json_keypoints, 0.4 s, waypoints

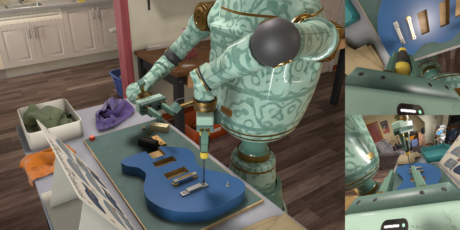R 308 -147 206, -9 99 -7, 100 9 0, 44. L 317 108 211, 0 0 -100, -57 -82 0, 28. Base. Camera 818 800 733, -44 -78 -44, -86 51 -3
{"right": {"points": [318.6, -265.9, 214.1, 276.2, -149.4, 205.9, 340.3, -143.8, 206.1]}, "left": {"points": [317.6, 108.0, 330.6, 303.5, 88.0, 210.7, 331.0, 127.2, 210.5]}, "base": [0.0, 0.0, 0.000]}

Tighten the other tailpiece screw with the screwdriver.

{"right": {"points": [318.6, -265.6, 214.2, 276.3, -149.1, 205.9, 340.4, -143.5, 206.2]}, "left": {"points": [318.7, 106.8, 329.9, 300.2, 104.3, 209.9, 337.9, 108.6, 210.0]}, "base": [0.0, -0.1, 0.000]}
